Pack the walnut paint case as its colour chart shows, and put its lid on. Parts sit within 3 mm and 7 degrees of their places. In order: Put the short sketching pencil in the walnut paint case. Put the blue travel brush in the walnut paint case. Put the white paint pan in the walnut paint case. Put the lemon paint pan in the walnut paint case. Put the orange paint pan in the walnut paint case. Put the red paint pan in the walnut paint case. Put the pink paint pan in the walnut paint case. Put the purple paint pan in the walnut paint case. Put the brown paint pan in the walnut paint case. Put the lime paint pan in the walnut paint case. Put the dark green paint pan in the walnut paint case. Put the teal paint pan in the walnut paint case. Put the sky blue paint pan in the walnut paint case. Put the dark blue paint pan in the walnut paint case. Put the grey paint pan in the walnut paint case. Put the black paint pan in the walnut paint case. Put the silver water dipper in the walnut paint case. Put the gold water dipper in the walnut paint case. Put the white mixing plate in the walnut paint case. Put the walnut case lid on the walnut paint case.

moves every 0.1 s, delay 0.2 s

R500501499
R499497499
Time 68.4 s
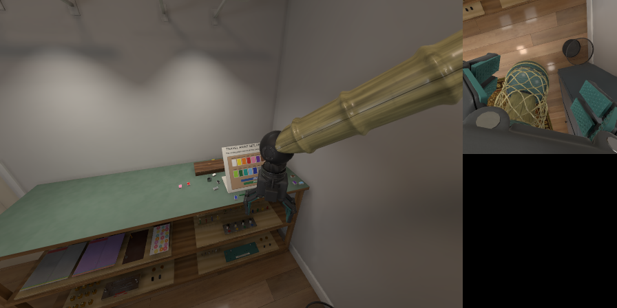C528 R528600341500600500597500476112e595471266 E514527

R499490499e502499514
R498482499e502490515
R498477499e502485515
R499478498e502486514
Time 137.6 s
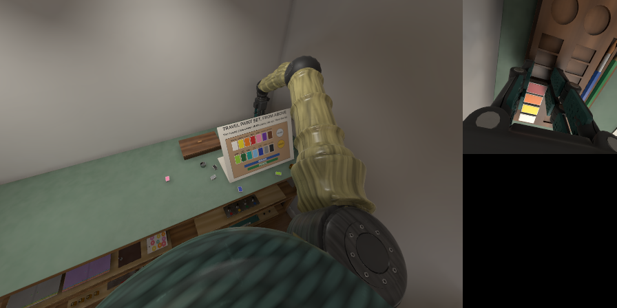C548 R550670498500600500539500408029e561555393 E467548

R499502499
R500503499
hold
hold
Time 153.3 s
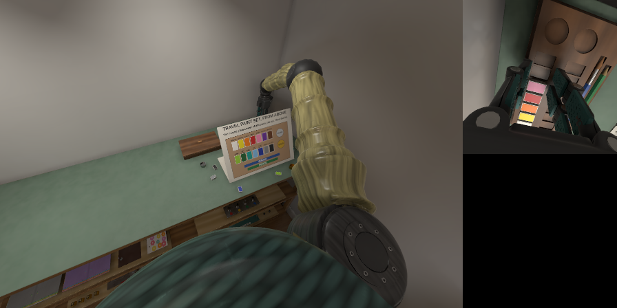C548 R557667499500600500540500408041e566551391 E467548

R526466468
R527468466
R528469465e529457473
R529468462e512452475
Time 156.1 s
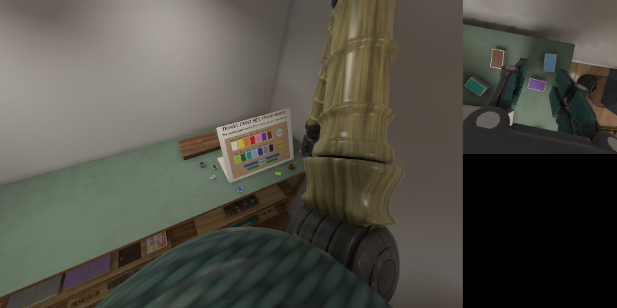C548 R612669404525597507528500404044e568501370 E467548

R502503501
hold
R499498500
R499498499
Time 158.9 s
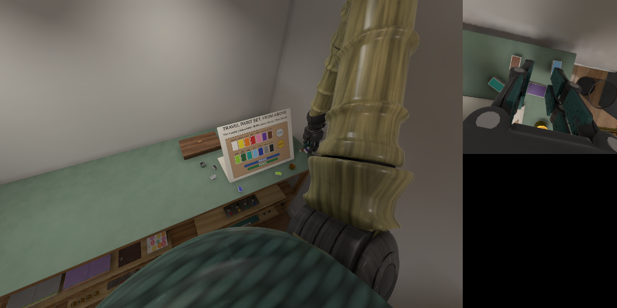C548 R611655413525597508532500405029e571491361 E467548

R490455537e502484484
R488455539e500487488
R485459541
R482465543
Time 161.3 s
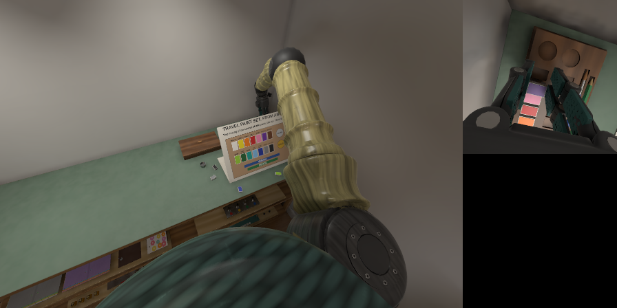C548 R560666503523597510539500408029e545549393 E467548

R500500499
hold
R498498498
hold
hold
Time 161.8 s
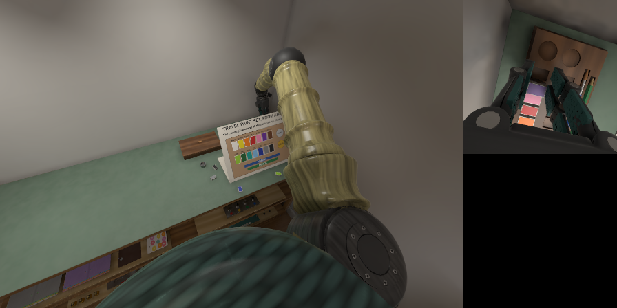C548 R560667502523597510540500408029e545548393 E467548

hold
hold
R500503500
R501506500499499500500
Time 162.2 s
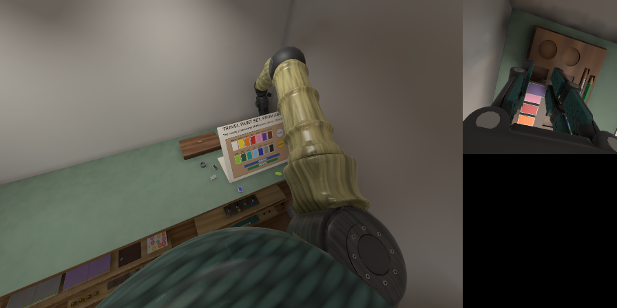C548 R559666502523597510540500408029e545548393 E467548

R501507500
R501506499500500500500
R500504499
R499503499
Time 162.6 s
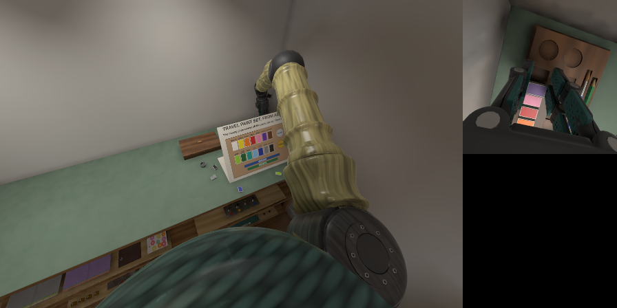C548 R560669502523597509540499408029e545551393 E467548

R499502499
R499503499
hold
hold
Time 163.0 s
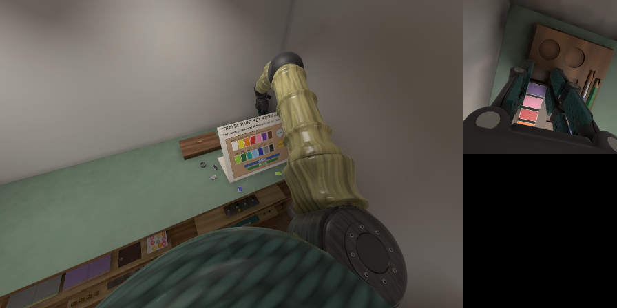C548 R560671502523597510540500408029e545552394 E467548

hold
R500500499500500500510
R500500499500500500506
hold
hold
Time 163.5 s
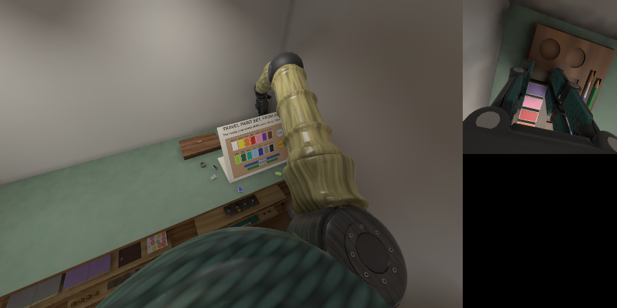C548 R560671502523597510540500408038e545552394 E467548

R500498499
R500494499
R501488498500501500509
R507482487500505501500
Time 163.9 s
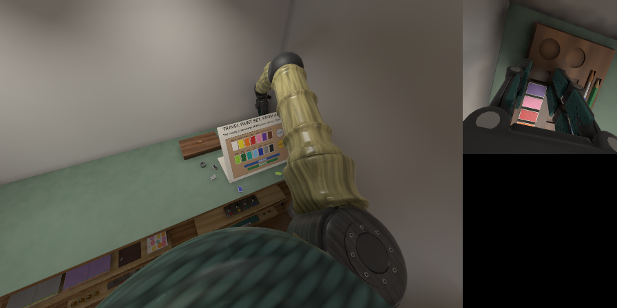C548 R560670502523597510540500408035e545551394 E467548

R515480474499511501500
R525485461499519503500
R533493453499527504500e522465488
R539498450499532505500
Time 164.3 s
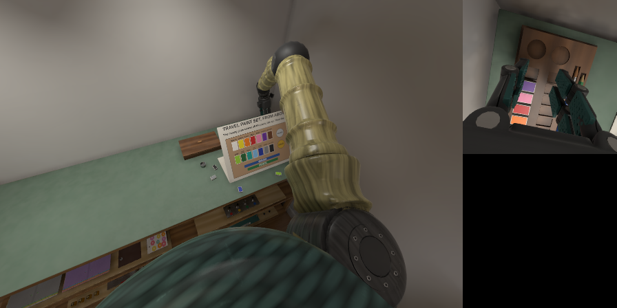C548 R564664495523597507530500404044e549538390 E467548

R538499452499535505500
R536501452500536505500
R532504451501537505500
R529505449502537505500e524478487
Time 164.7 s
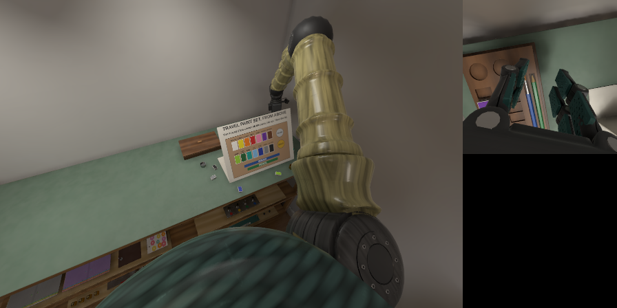C548 R580663474516599497482500402044e559526385 E467548

R528505448502537505500
R528503447503535505500
R529501445503534504500
R529500445503531502500
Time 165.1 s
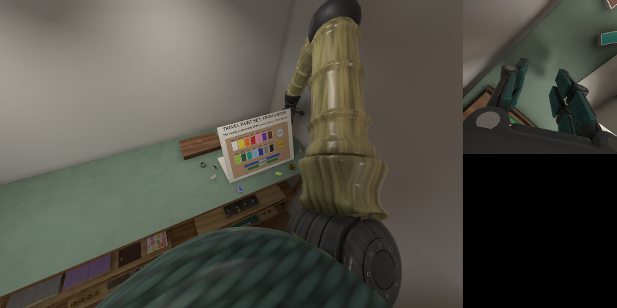C548 R593666453506600495433500425044e569516379 E467548

R528500447503527502500e522480481
R525502452502517501500e525484482
R522506458500508500500e522490486
R515509472e515499494
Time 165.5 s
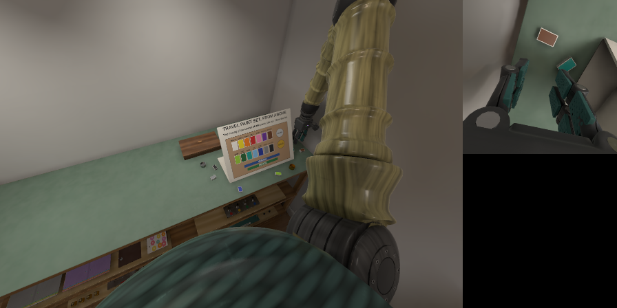C548 R606666430500600500408500460044e580506370 E467548

R508511483e510504499
R503507493e503504501
R501502498500500500500e499501501
Re499500501
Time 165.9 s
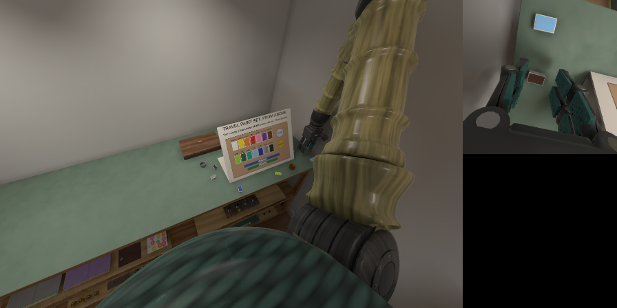C548 R612670419500600500407500464044e584507368 E467548

hold
hold
hold
hold
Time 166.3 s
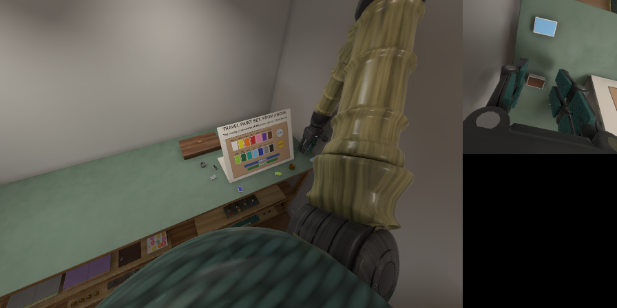C548 R612671419500600500407500464044e584507369 E467548

hold
R499499500
R499499500
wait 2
R500506498
R500513498
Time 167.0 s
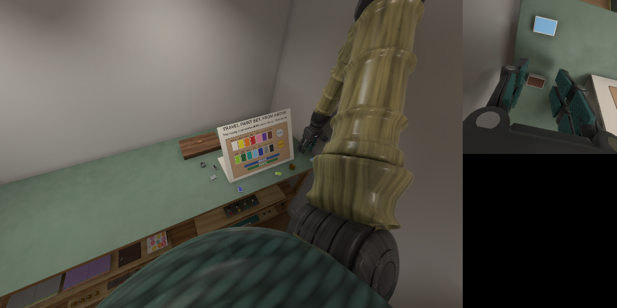C548 R612671419500600500407500464044e584507369 E467548

R500512498
R500505499
hold
R499498499500500500479
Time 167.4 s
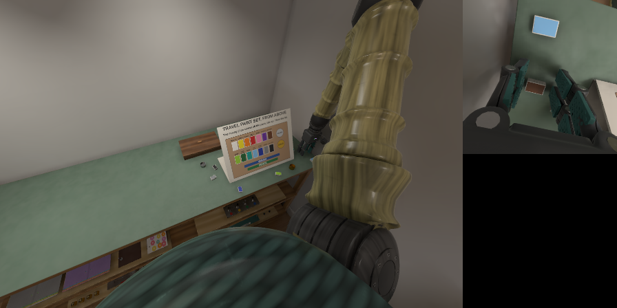C548 R612675418500600500407500464044e585510370 E467548

hold
hold
hold
hold
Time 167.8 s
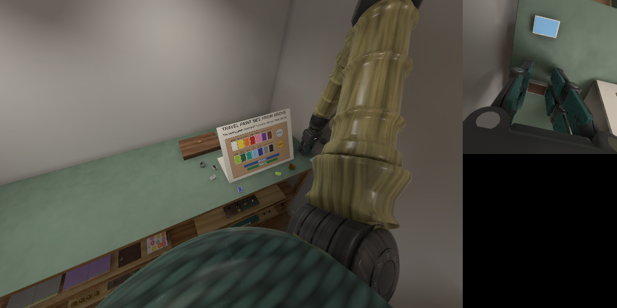C548 R611675418500600500407500464029e584510370 E467548

R500500500500500500492
hold
hold
hold
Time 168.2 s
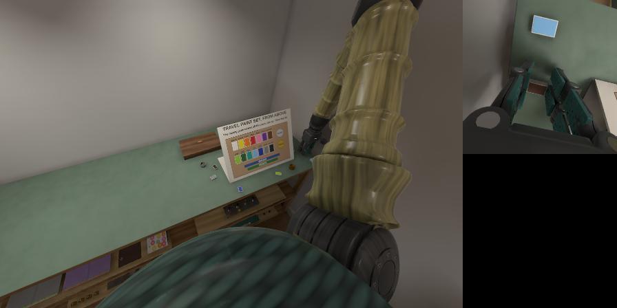C548 R612675419500600500407500464029e585510371 E467548

hold
hold
hold
R499498498
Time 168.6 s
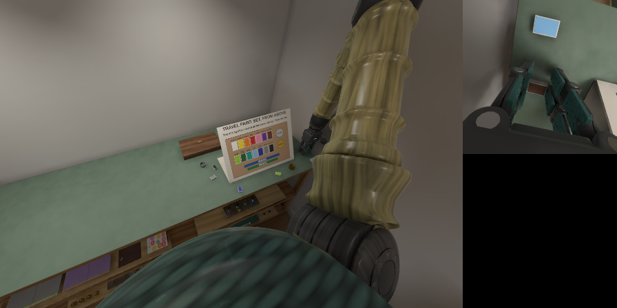C548 R612675419500600500407500464029e585510370 E467548

hold
hold
hold
R499495500
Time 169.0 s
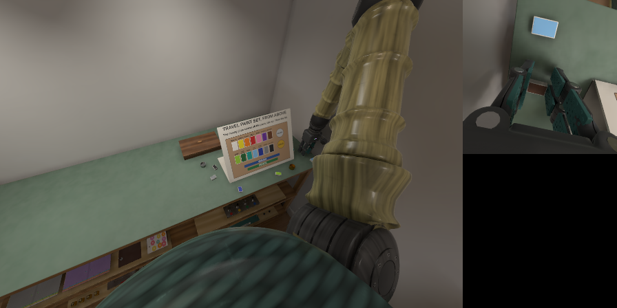C548 R612675419500600500407500464029e585510370 E467548

R498489502
R492482512
R484480525500498500500
R476483539500490499500e481500507
R472488549500480499500e485508510
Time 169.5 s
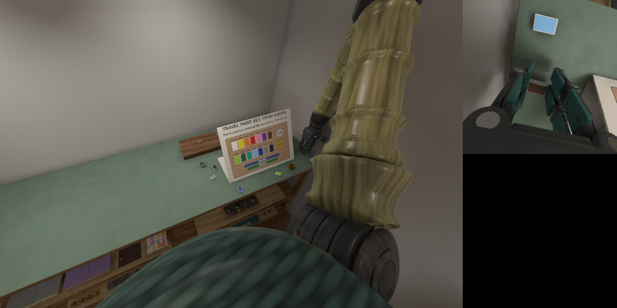C548 R609670422500600500407500464029e580507370 E467548

R471491553500473500500
R472492554501469501500
R471493553501466501500
R468495551501464501500
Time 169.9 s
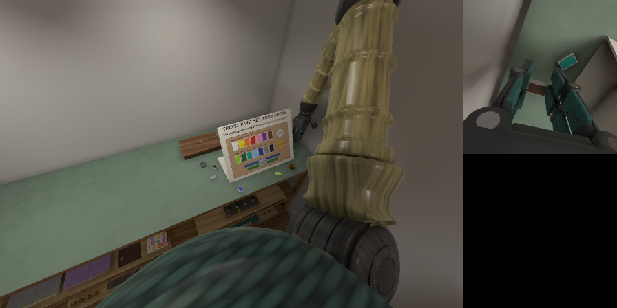C548 R598665443501600499423500437029e575512375 E467548

R464498547501463501500e500524512
R463500544501463500500e499526512
R464500547501463500500
R467500550501464501500
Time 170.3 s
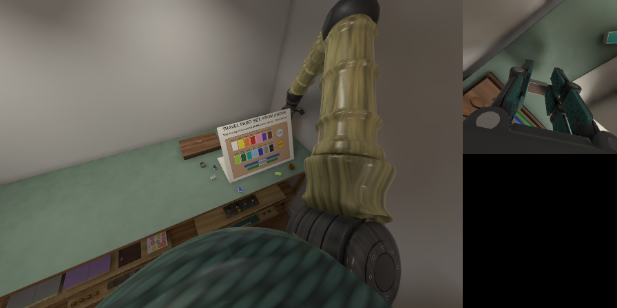C548 R584663465500600499466499406029e573523381 E467548

R472500553501466501500
R478499554501469501500
R483500549501476501500
R487503542502483500500
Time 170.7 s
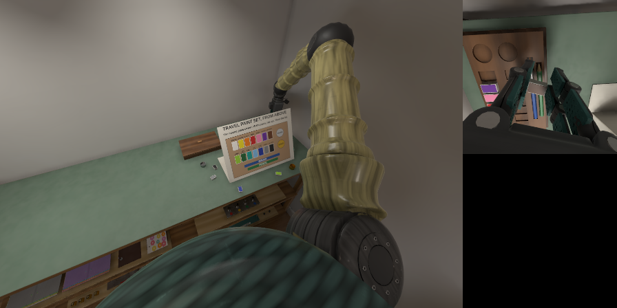C548 R571663487500600499519499402029e568541389 E467548

R491507531502490500500
R494510519
R498508509
hold
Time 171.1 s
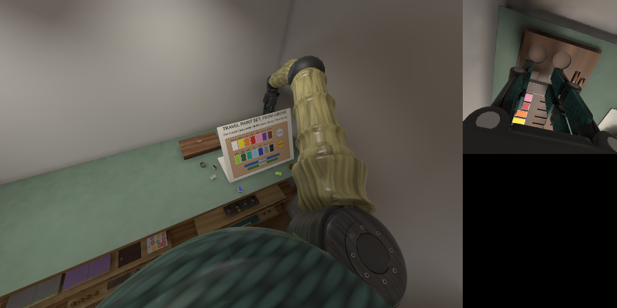C548 R566665503500600499540499408029e562560393 E467548

hold
hold
R499503499
R499507499
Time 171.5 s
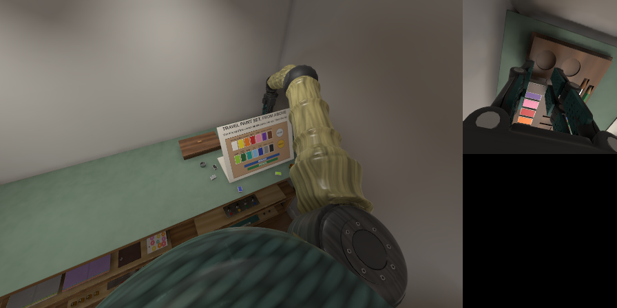C548 R565667505500600500540500408029e561562394 E467548

R500508500
R500506500
R500504499
R499502499
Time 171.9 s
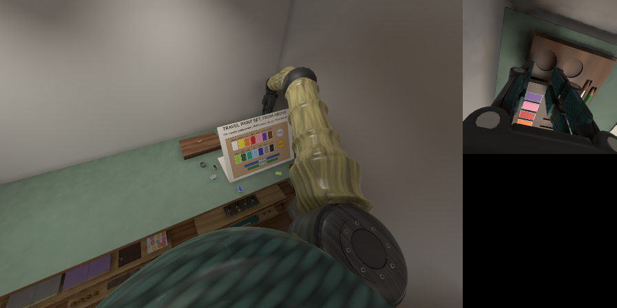C548 R566670505500600500540500408029e561565394 E467548

R499502499
hold
hold
hold
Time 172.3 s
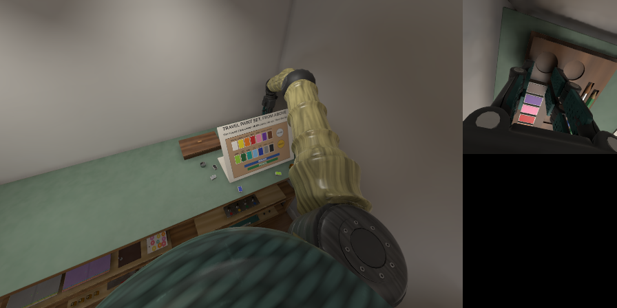C548 R566671505500600500540500408029e561565394 E467548

R499499499500500500510
R499499499500500500506
hold
hold
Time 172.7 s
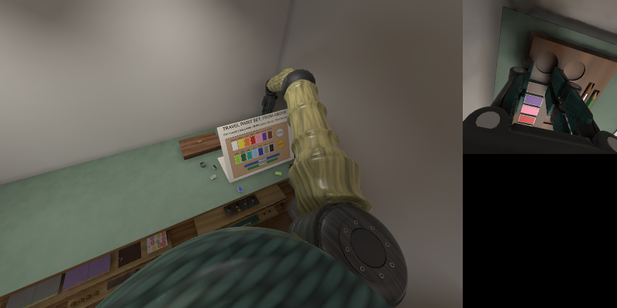C548 R565671505500600500540500408035e561565394 E467548

R500496499
R500490499
R502481494500500500509
R506472485
R510467476e523448488
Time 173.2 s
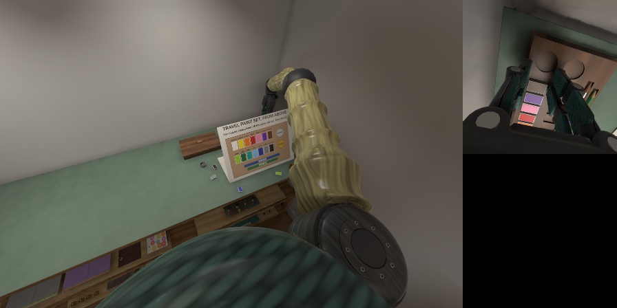C548 R566669504500600500540500408035e562561393 E467548

R513468469e525445484
R513471467e513447484
R515471463e500443482
R519468458e494441479
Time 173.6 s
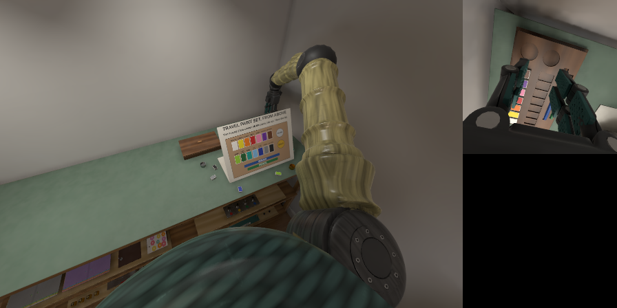C548 R570657494500600501540501408044e570538387 E467548

R523465454e503443475
R523466453499501500500
R524469452499506499500
R526473453499512499500
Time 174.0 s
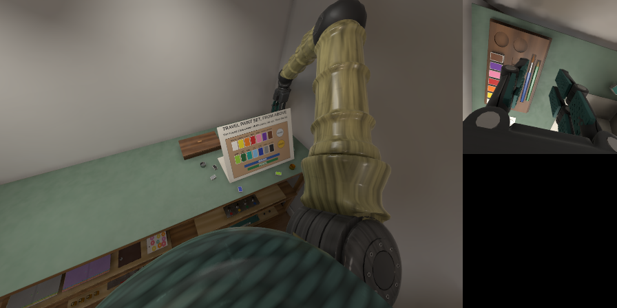C548 R579643476500600501539501408044e572513376 E467548

R527476453499519498500
R527478451499524498500
R526480448499528498500e491466474
R524485446498531498500e487470477
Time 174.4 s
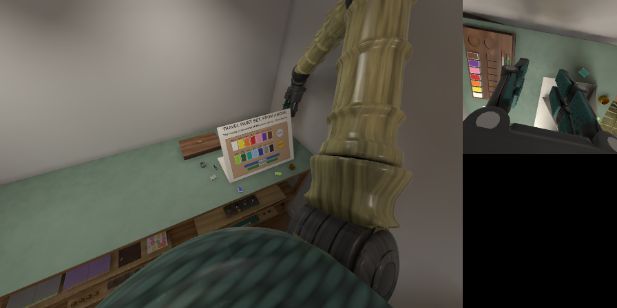C548 R590633456501600502519501402044e573495363 E467548

R518494445498533497500e480475483
R512503443498535497500
R501513444498535497500
R492519446498536497500
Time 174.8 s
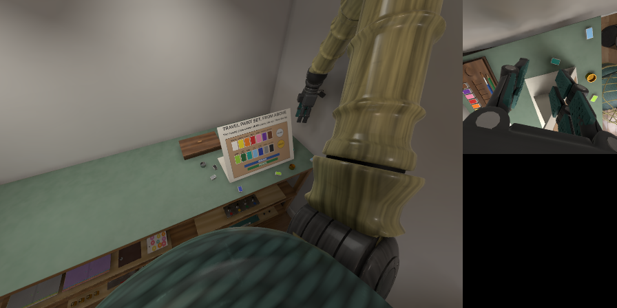C548 R599628433504600500474501404044e567483355 E467548

R483524450498536497500
R477526454497535498500
R473528456497535499500
R469529457497535499500e470509510
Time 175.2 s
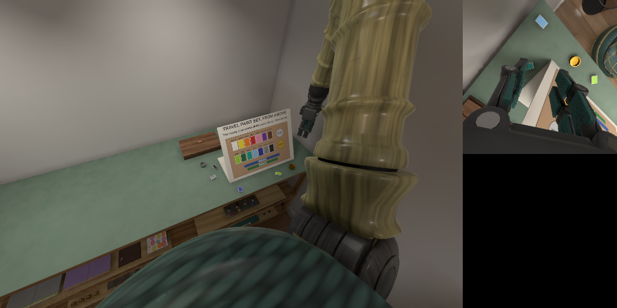C548 R595637411506600495428501430044e552482356 E467548

R467528460498533499500e475510510
R465528461498532499500e478511510
R464530462497529500500e485512511
R465530464498526500500
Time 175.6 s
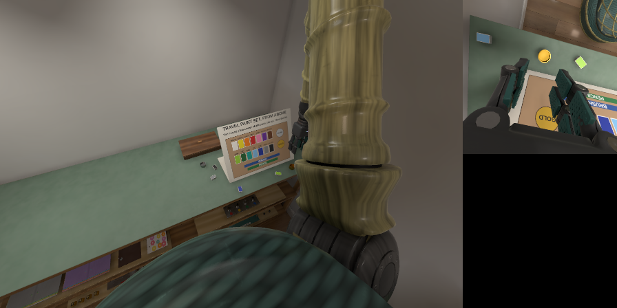C548 R582650393503599490403500475044e540486361 E467548

R469529468498521500500
R474527474499516500500
R481522483499509501500
R489518490
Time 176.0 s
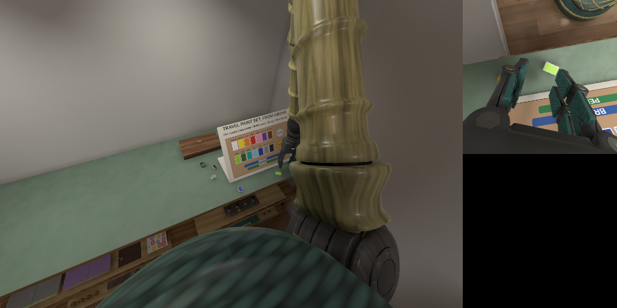C548 R568663378499599486401501510044e538492366 E467548

R495511496
hold
R500499499501500500500
R500499499
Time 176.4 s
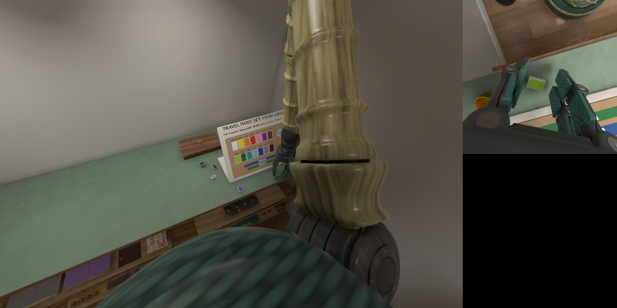C548 R563670374498599486401500516044e540496369 E467548

hold
hold
hold
hold
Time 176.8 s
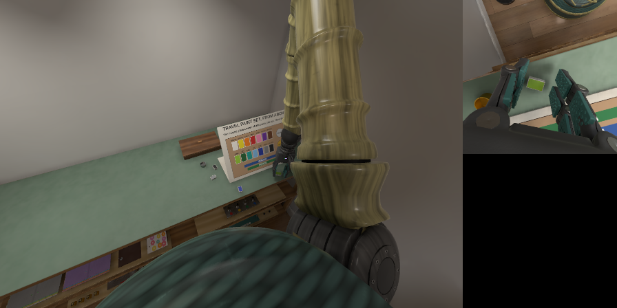C548 R563670375498599486401500516044e541495369 E467548

R500500501
R500500501
hold
hold
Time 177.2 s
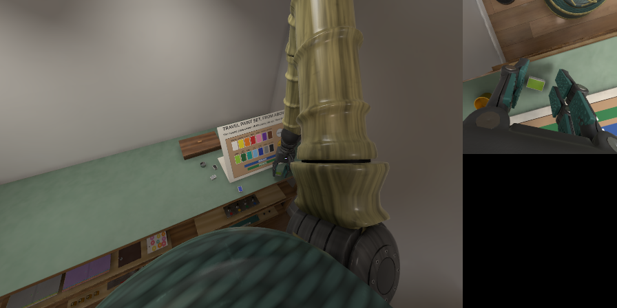C548 R564670375498599487401500516044e541496369 E467548

R501507499500501500500
R501514498
R501513499
R500506500
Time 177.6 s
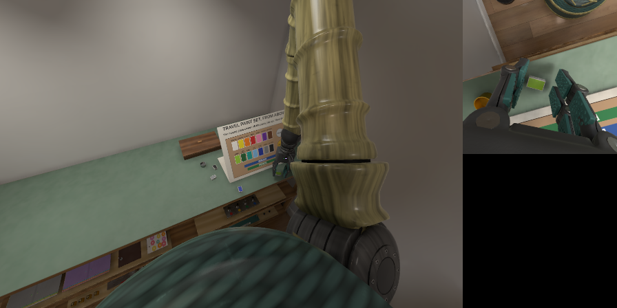C548 R564672375498599486401500517044e543498371 E467548

hold
hold
R500499499500500500479
hold
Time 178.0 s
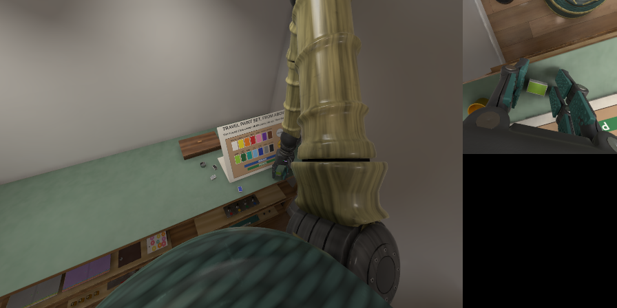C548 R564674375498599486401500517044e544499372 E467548

hold
R499500499
hold
hold
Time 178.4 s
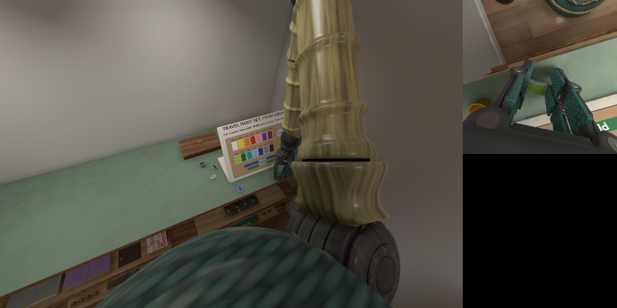C548 R564674374498599486401500517029e544499372 E467548

R500500500500500500492
hold
hold
R500495500
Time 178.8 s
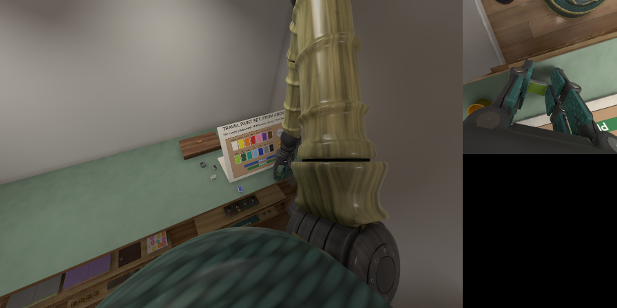C548 R564674374498599486401500517029e544499372 E467548

R500488501
R498474506
R497462512e469474479
R495452519e459471473
R494447524e454473470
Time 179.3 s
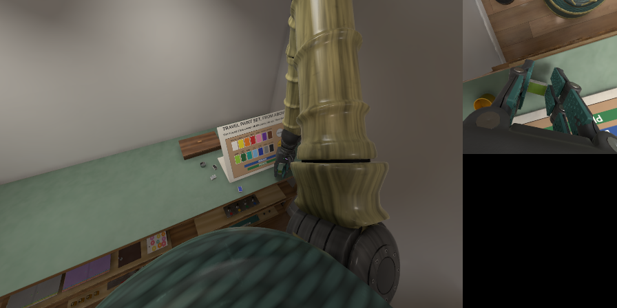C548 R563667376497599487401500517029e536492365 E467548

R493445529e454476469
R493446529e460481471
R493446530e465484472
R493447531500499500500e472486475
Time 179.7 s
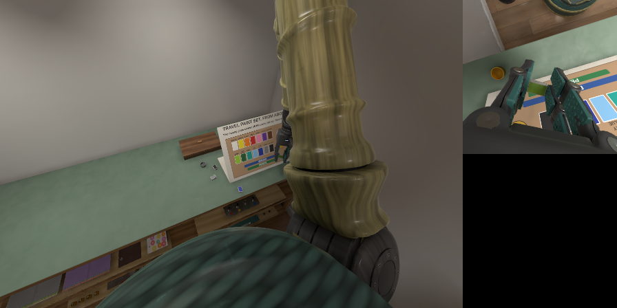C548 R561644387498599487401500517029e519481352 E467548

R492446533500492500500e480487477
R491447534499483500500e488487479
R491449536499477500500
R491451539500473500500
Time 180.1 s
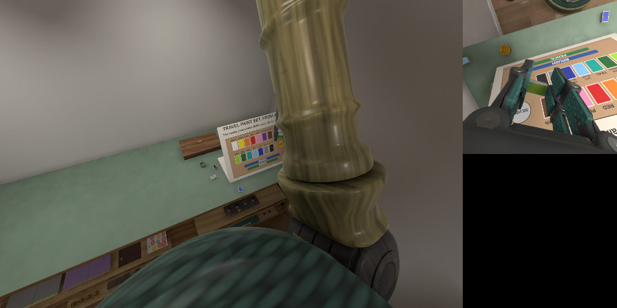C548 R558621401499599487400500509029e509475342 E467548

R489459544500471500500
R486468550500469500500
R484485556500467500500
R484502558500466501500
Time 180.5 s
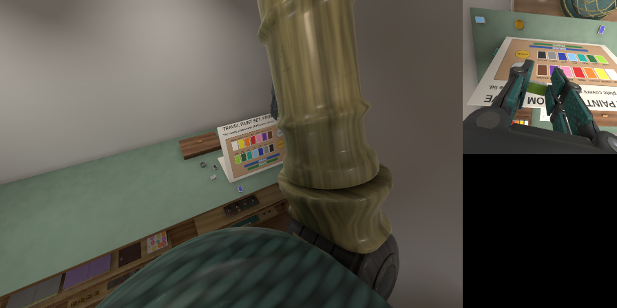C548 R553601418505599487405500469029e510473340 E467548

R485519557500465501500e521522534
R487532552501465501500
R488542547501463501500
R489546542502464501500
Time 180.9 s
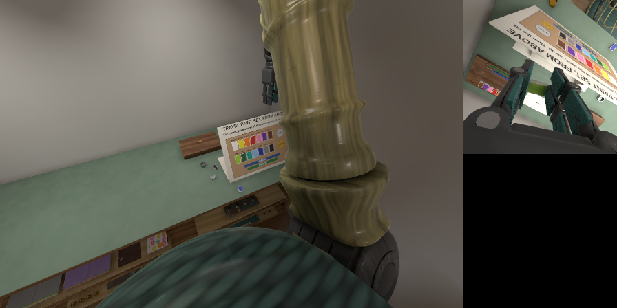C548 R547603442511599489432499427029e517482353 E467548

R490550538502465501500
R492552535501466501500
R493556533501467501500
R494557531501469501500e519540531
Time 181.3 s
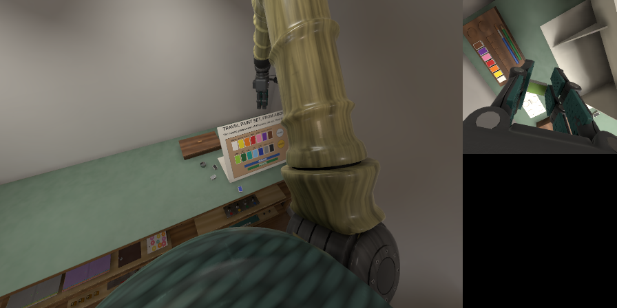C548 R543623459514599496477499403029e524496368 E467548

R494557528502471500500e519542530
R495556526502473501500e515544527
R496552522501479501500e510543523
R496546518501484501500e509539520
